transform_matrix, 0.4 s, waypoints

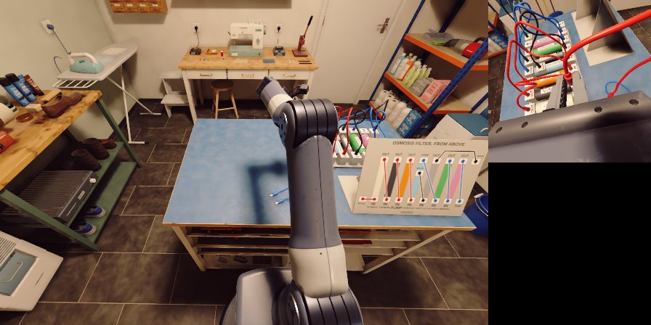R 645 -103 254, -4 -82 -57, -100 4 1, 13. Base. Camera 21 155 692, 68 1 -74, 2 -100 0
matrix: -0.019 -0.999 -0.038 0.645 -0.566 0.041 -0.823 -0.103 0.824 0.006 -0.566 0.254; gripper: 0.013
base: 0.000 0.000 0.000

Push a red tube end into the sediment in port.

matrix: 0.081 -0.990 0.113 0.673 -0.567 -0.140 -0.812 -0.096 0.820 0.002 -0.573 0.138; gripper: 0.000
